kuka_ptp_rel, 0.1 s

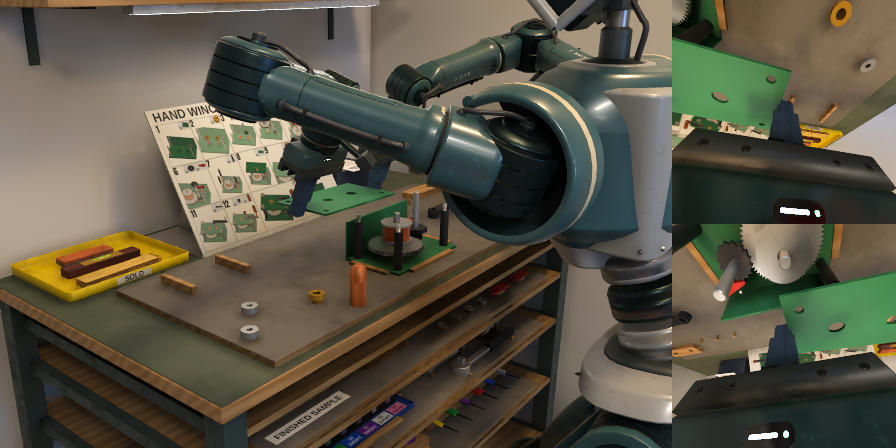R joints 108 30 -106 110 -100 77 -98, 481 -94 133, 37 -4 -93, 2 100 -4, 0. L joints 111 32 -108 110 -97 76 -101, 485 111 139, 36 5 -93, -3 100 4, 0. Torso joints 344. Base. Camera -303 941 490, 61 -72 -32, -76 -65 0

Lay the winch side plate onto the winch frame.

R: PTP_REL {A1 0.61, A2 4.02, A3 -0.25, A4 3.92, A5 -0.43, A6 0.32, A7 -0.14}
R: GRIP(0.4)
L: PTP_REL {A1 0.03, A2 -3.04, A3 0.83, A4 0.43, A5 0.28, A6 0.86, A7 3.37}
L: GRIP(0.4)
